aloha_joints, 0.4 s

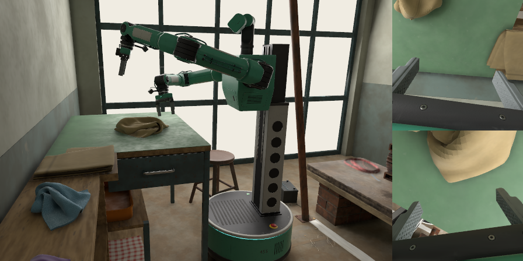R joints 73 52 -77 116 91 -85 20, 496 -194 883, -10 22 -97, 65 -73 -23, 110. L joints 107 16 -87 65 -89 95 -131, 736 73 1148, 24 0 -97, 1 100 0, 110. Torso joints 582. Base. Camera 642 1588 1225, -18 -95 -25, -98 18 1
[1.873, 0.279, -1.512, 1.139, -1.548, 1.660, -2.286, 1.00, 1.266, 0.915, -1.346, 2.017, 1.585, -1.480, 0.355, 1.00, 0.582, 0.000, 0.000, 0.000]

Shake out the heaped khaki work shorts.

[1.873, 0.280, -1.512, 1.140, -1.548, 1.660, -2.286, 1.00, 1.427, 0.786, -1.524, 2.017, 1.528, -1.497, 0.346, 1.00, 0.582, 0.000, 0.000, 0.000]
